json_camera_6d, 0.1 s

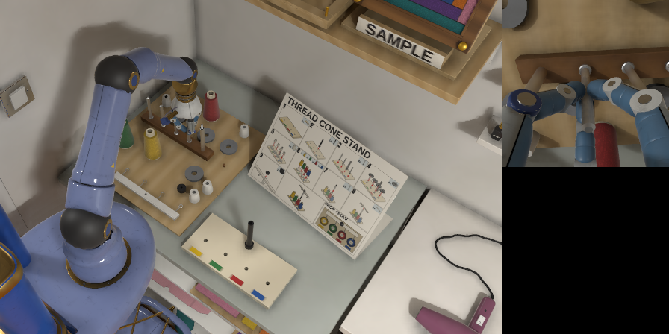R -195 -119 1754, -5 59 81, -35 -77 54, 4, tips 0 -9 146, 9 5 146, -10 5 146. Base. Camera 1439, 4 -59 -80
{"arm": {"position": [-0.195, -0.119, 1.754], "rotation": [-0.934, 0.262, -0.242, -0.353, -0.767, 0.535], "gripper": 0.004, "thumb": [0.000, -0.009, 0.146], "index": [0.009, 0.005, 0.146], "middle": [-0.010, 0.005, 0.146]}, "base": [0.000, 0.000, 0.000]}

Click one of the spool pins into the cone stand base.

{"arm": {"position": [-0.194, -0.128, 1.738], "rotation": [-0.934, 0.262, -0.242, -0.353, -0.767, 0.535], "gripper": 0.000, "thumb": [0.000, 0.002, 0.140], "index": [-0.003, -0.001, 0.138], "middle": [0.004, -0.002, 0.138]}, "base": [0.000, 0.000, 0.000]}
